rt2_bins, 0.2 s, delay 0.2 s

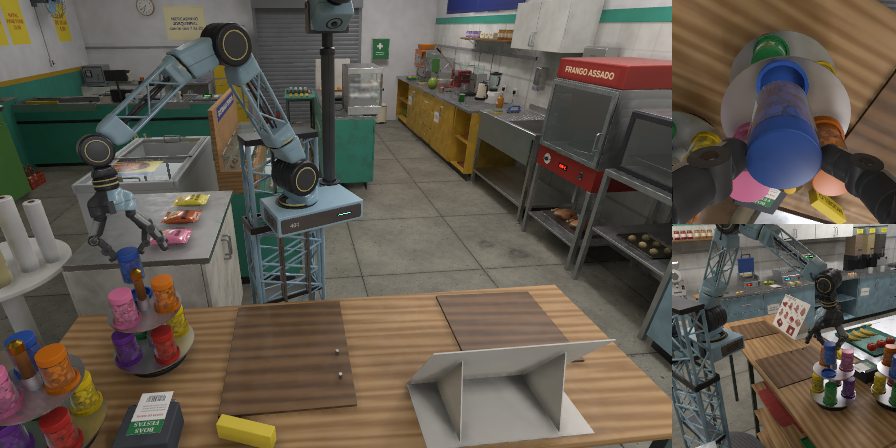R 263 -592 345, 16 3 -99, -1 100 3, 48, tips 0 -37 176, 30 99 175, 0 34 178, -30 94 176. Base. Camera 1375 -521 899, -79 42 -45, 47 88 0

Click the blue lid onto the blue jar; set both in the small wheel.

0 128 128 128 128 128 128 200 128 128 128 128 128 128 128 128 128 128 128 128 128 128 128
